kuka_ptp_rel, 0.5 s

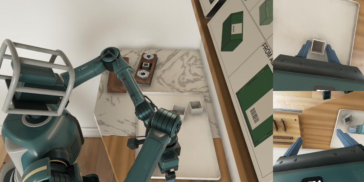R joints 144 57 -108 99 -57 113 -136, 370 -300 247, 0 0 -100, 0 100 0, 110. L joints 109 10 -104 96 80 -66 -109, 500 -59 43, 46 -17 -87, -34 -94 1, 51. Torso joints 267. Base. Camera 162 -763 986, 21 73 -65, 96 -27 0

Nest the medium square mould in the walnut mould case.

R: PTP_REL {A1 0.05, A2 -0.02, A3 0.02, A4 -0.04, A5 0.03, A6 0.06, A7 0.00}
L: PTP_REL {A1 1.53, A2 -0.14, A3 -0.46, A4 -0.18, A5 1.59, A6 0.41, A7 -0.36}
L: GRIP(31.4)
